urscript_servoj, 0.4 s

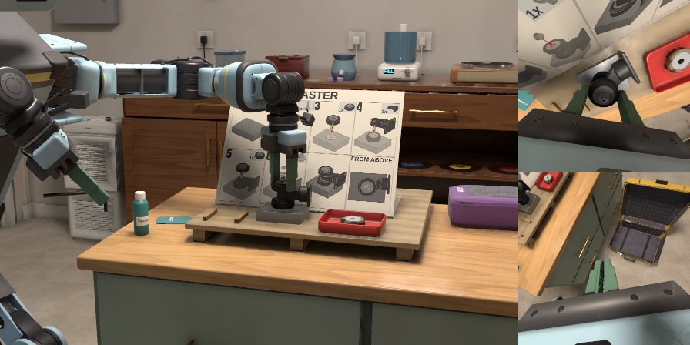R joints 152 36 -114 122 -106 40 47, 514 -38 873, 41 49 -77, 76 -65 0, 4. L joints 115 71 -79 88 87 -90 83, 525 496 782, 1 0 -100, 92 -40 1, 51. Torso joints 269. Base. Camera 1309 -791 1154, -54 81 -23, 84 55 -1
servoj([2.6473, 0.6239, -1.9981, 2.1365, -1.8427, 0.7048, 0.8269]) # right
rq_move(245) # right
servoj([2.0092, 1.2424, -1.3819, 1.5408, 1.5154, -1.5787, 1.4502]) # left
rq_move(137) # left
set_torso([0.269])
set_base([0.000, 0.000, 0.0000])

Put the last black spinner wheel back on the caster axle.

rq_move(255) # right
servoj([2.0065, 1.2432, -1.3831, 1.5430, 1.5144, -1.5748, 1.4517]) # left
rq_move(103) # left
set_base([0.000, 0.000, 0.0001])
